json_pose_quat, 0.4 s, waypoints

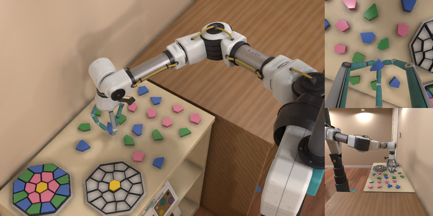R 642 -152 45, 0 0 -100, 23 97 0, 27, tips 0 -19 199, 17 10 199, -18 11 199. Base. Camera 54 676 1418, 26 -57 -78, -90 -43 1
{"arm": {"position": [0.642, -0.152, 0.045], "rotation": [0.001, -0.115, -0.993, 0.002], "gripper": 0.027, "thumb": [0.000, -0.019, 0.199], "index": [0.017, 0.010, 0.199], "middle": [-0.018, 0.011, 0.199]}, "base": [0.000, 0.000, 0.000]}

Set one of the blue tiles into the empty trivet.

{"arm": {"position": [0.599, -0.063, 0.045], "rotation": [0.008, 0.231, -0.973, -0.002], "gripper": 0.012, "thumb": [0.000, -0.009, 0.196], "index": [0.004, 0.004, 0.195], "middle": [-0.004, 0.002, 0.194]}}
